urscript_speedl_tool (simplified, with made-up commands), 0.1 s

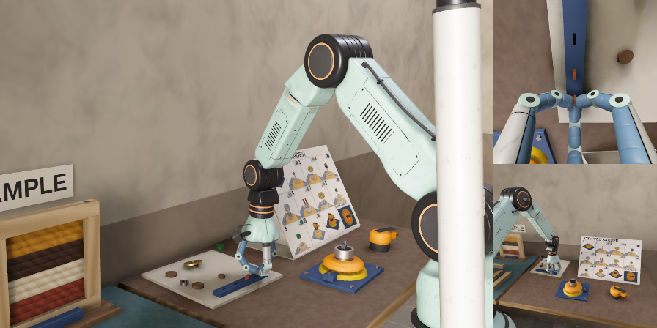R 47 495 1199, 0 100 0, -33 -1 94, 2, tips 0 -9 133, 8 5 133, -7 4 133. Base. Camera 1365, 1 18 98, 100 -3 0

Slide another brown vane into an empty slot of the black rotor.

speedl(in_tool([0.000, 0.000, 0.000, 0.00, 0.00, 0.00]), a=5)
rq_move(255)
set_thumb([0.000, -0.030, -0.006])
set_index([0.011, 0.010, -0.010])
set_middle([-0.016, 0.016, -0.011])
set_base([0.000, 0.000, 0.00])
